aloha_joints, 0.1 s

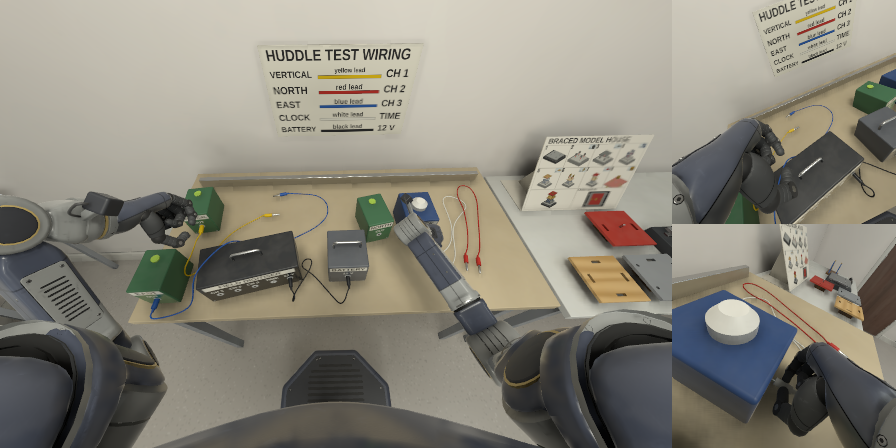R joints 50 27 -74 84 -14 -86 111, 517 -300 35, 30 4 -95, 15 -99 0, 0, tips 18 36 106, 18 56 108, 6 45 62, -11 43 56, -22 42 51. L joints 71 39 -30 123 65 -113 15, 372 298 308, 0 -35 -94, -100 0 0, 9, tips 18 -30 106, 18 -64 108, 6 -43 74, -10 -40 66, -22 -39 60. Torso joints 669. Base. Camera 104 -1 701, 58 -1 -81, -2 -100 0
[1.233, 0.678, -0.523, 2.155, 1.131, -1.978, 0.268, 0.09, 0.018, -0.030, 0.106, 0.018, -0.064, 0.108, 0.006, -0.043, 0.074, -0.010, -0.040, 0.066, -0.022, -0.039, 0.060, 0.870, 0.473, -1.284, 1.464, -0.251, -1.508, 1.936, 0.00, 0.018, 0.036, 0.106, 0.018, 0.056, 0.108, 0.006, 0.045, 0.062, -0.011, 0.043, 0.056, -0.022, 0.042, 0.051, 0.669, 0.000, 0.000, 0.000]

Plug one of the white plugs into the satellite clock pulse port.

[1.229, 0.679, -0.526, 2.149, 1.126, -1.974, 0.267, 0.09, 0.018, -0.030, 0.106, 0.017, -0.064, 0.108, 0.006, -0.044, 0.073, -0.010, -0.040, 0.066, -0.021, -0.039, 0.059, 0.824, 0.501, -1.259, 1.429, -0.229, -1.501, 1.949, 0.01, 0.021, 0.053, 0.097, 0.022, 0.040, 0.097, 0.006, 0.045, 0.062, -0.010, 0.043, 0.056, -0.021, 0.042, 0.051, 0.669, 0.000, 0.000, 0.000]
